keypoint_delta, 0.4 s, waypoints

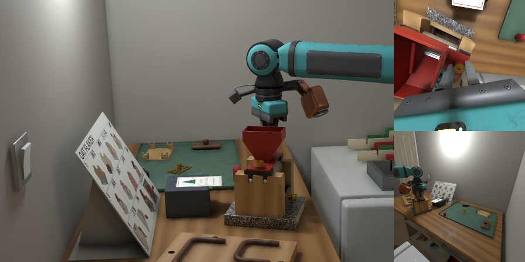R 161 453 1583, 0 100 0, -32 0 95, 27. Base. Camera 616, -1 25 97, 100 5 0

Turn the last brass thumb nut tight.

R500500499532500538470500465 B500500500
